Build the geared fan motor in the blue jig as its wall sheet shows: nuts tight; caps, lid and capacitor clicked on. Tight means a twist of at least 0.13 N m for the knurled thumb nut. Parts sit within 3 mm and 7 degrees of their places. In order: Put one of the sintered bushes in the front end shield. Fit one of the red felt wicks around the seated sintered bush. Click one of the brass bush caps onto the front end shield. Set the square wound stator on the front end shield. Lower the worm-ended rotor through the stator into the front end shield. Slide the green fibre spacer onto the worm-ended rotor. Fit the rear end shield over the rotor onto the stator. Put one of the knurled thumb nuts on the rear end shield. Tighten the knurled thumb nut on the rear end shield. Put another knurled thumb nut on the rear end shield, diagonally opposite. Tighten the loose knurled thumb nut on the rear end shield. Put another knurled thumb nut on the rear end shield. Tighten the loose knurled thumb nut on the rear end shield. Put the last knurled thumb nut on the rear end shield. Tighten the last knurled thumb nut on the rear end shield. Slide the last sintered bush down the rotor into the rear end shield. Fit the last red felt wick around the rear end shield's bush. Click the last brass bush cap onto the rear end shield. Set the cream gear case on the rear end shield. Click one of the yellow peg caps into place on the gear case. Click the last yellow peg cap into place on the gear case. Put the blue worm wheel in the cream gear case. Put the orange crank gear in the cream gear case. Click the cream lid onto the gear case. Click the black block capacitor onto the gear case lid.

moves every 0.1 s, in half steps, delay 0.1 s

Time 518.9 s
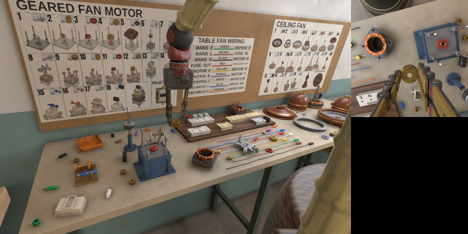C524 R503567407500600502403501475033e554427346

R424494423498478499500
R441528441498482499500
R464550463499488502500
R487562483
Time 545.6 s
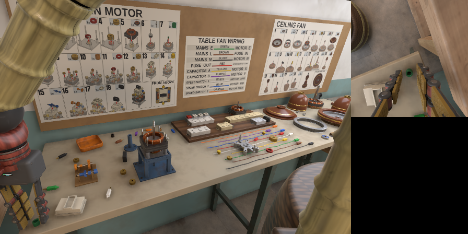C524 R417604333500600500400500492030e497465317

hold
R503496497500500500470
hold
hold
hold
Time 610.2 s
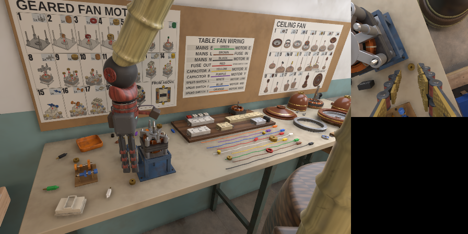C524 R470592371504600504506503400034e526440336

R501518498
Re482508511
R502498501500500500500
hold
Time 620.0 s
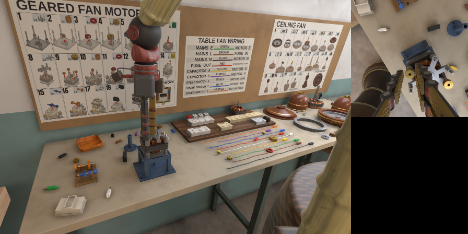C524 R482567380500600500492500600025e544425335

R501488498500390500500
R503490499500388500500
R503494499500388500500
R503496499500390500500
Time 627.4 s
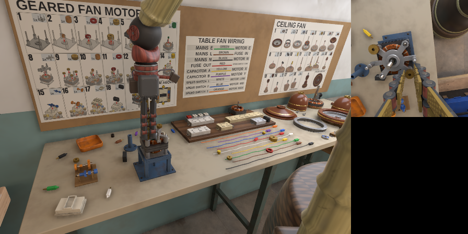C524 R482567381500600500522500402018e544425335

R503498499500612500490
R503498499500612500500
R503498499500610500500
R503498499501610498500
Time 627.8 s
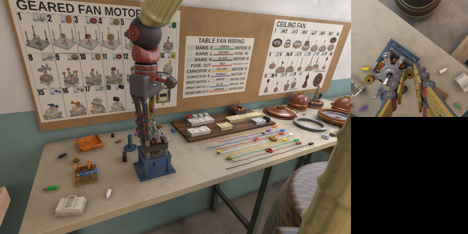C524 R482567381500600500445500416018e544425335

R503498499501610498500
R503498499500610500500
R503498499502612501500
R503498499502612501500
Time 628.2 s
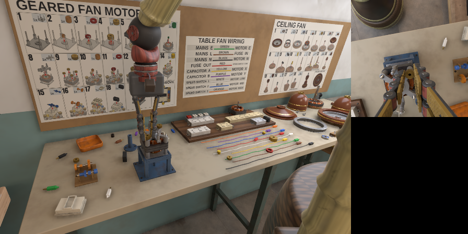C524 R482567381501600499402500480018e543425335

R503498499502610501500
R503498499500610500500
R503498499500610500500
R503498499500610500500
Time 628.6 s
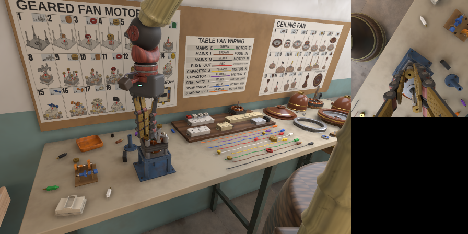C524 R482567381500600500418500557018e543425335

R503498499501612498500
R503498499501612498500
R503498499500608500510
R503498497502592501507
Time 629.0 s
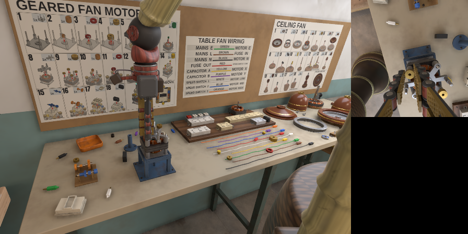C524 R482567381501600500484500599018e543425335

R503498497500572500500
R503498497501542498500
hold
hold
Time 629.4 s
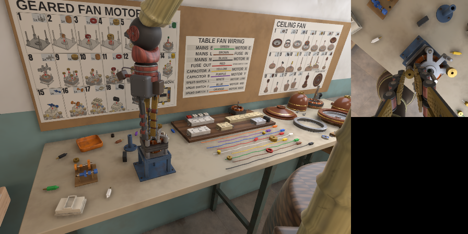C524 R482568381501600500536500593021e543425335

R501494498
hold
R503496499
hold
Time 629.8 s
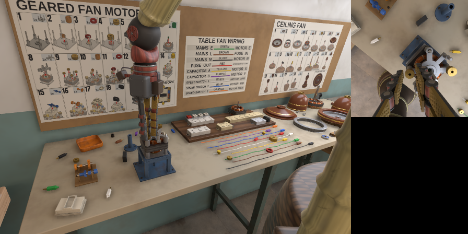C524 R482568381501600500536500593025e543425335

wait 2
R501496498499474502500
R503496499499444502500
R503492497500416500500
R501488496500400500500
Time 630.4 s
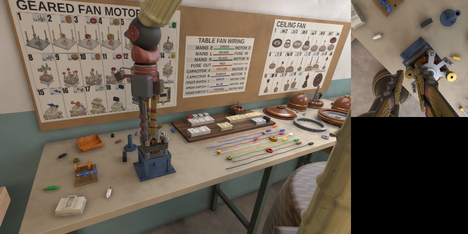C524 R482568381500600500518500598025e543425335

R501486496500392500500
R501488498500390500500
R503492499500388500500
R503496499499388502500
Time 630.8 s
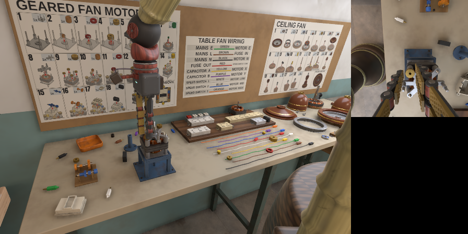C524 R482566380501600500446500584025e544424334

R503496497499390502500
R503496499500390500500
R503496499500390500500
R503498499500390500500
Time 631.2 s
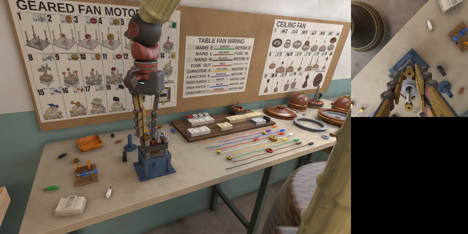C524 R482565380500600500402500520025e544424334

R503496499500390500500
R503496499500388500500
R501496498500388500500
R501498498500390500500
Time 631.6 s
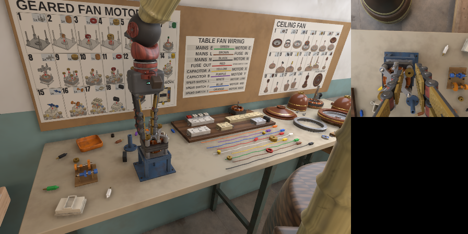C524 R482566381501600500418500443025e544424335

R503500499500390500500
R503502499499390502500
R503504499499390502500
R503504499500392500487
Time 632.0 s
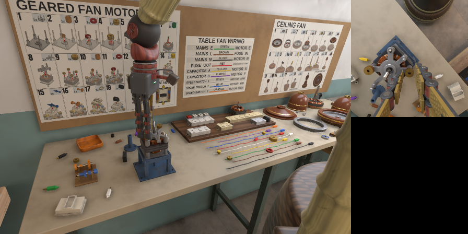C524 R482566381501600500483500401025e544425335

R503502499502406501500
R503500497502432501500
R503498497500486500500
R503496499500538500500
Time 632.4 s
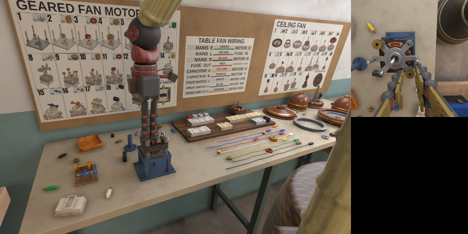C524 R482568381501600500547500412020e543425335

R503496499500580500500
R503496499500602500500
R503496497500610500500
R503496497500610500490
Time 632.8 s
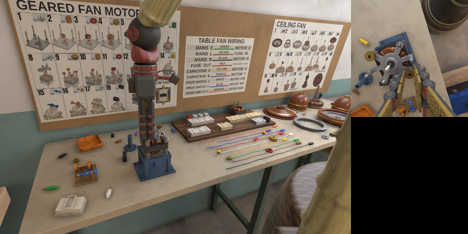C524 R482568381501600500502500400018e543425335

R503496497500610500500
R503496497500610500500
R503496497500610500500
R503496497500612500500
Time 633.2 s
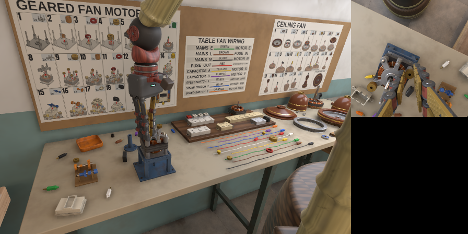C524 R482568381500600500430500429017e544425335

R503496497500612500500
R503496497501610498500
R503496497501610498500
R503496497500610500500
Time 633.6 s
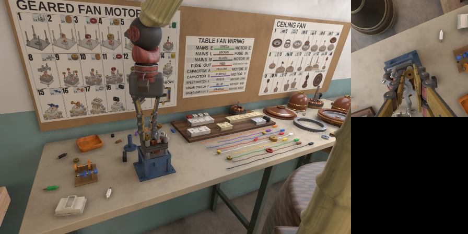C524 R482568381500600500400500501017e544425335

R503496497500612500500
R503496497500612500500
R503496499500610500500
R501496498500610500500
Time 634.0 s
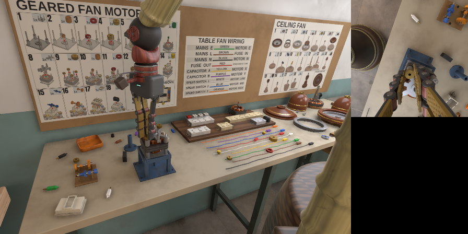C524 R482568381500600500431500572017e544425335

R501496498500610500500
R501496498500608500510
R503496499500594500507
R503496499500572500500
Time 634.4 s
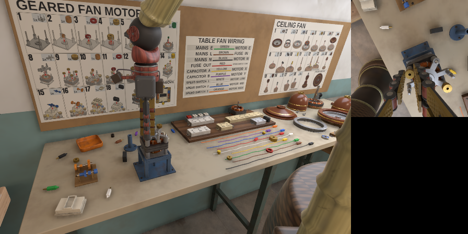C524 R482568381500600500503500600017e544425335

R503496499500542500500
Re484502510
hold
R501498496
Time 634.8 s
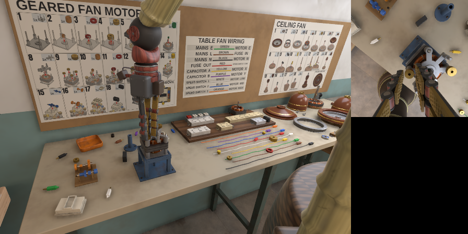C524 R482568381500600500537500593024e543425335

hold
hold
hold
R503496499500474500500
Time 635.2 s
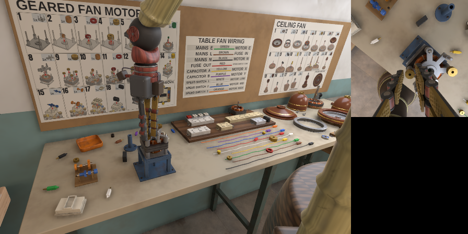C524 R482568380500600500536500593024e543425335

R503494499500444500500
R503492499500416500500
R501490496500400500500
R501488496500392500500
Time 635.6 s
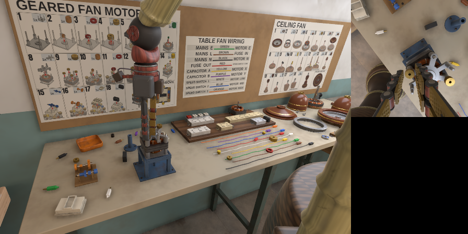C524 R482567381500600500502500600024e543425335

R501488496500388500500
R503490499500388500500
R503494499500390500500
R503496499500390500500
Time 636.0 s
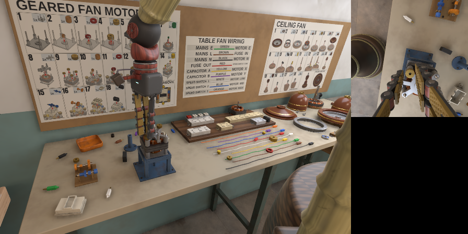C524 R482566380501600500430500571024e544424335

R503496499499390502500
R503496499499390502500
R503496499500390500500
R501496498500388500500
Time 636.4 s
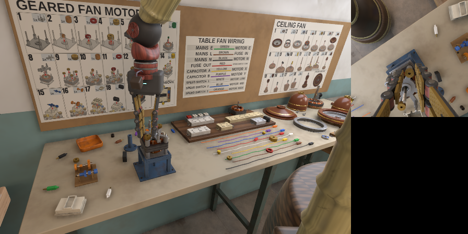C524 R482566380500600500400500500024e544424335

R501496498500388500500
R503498499500390500500
R503498499500390500500
R503498499500390500500
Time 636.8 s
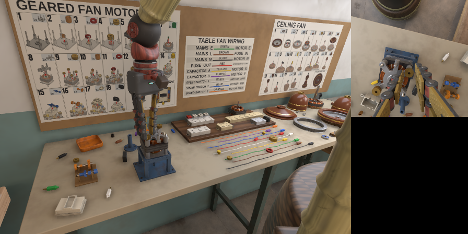C524 R482566381501600500431500428024e544424335

R503500499500390500500
R503504499499390502500
R503506499499392502488
R503502499502406501500
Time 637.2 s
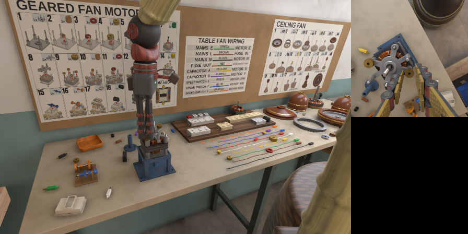C524 R482567381501600499503499400024e543425335

R501500498502432501500
R501498498500486500500
R503498499500538500500
R503498499500580500500
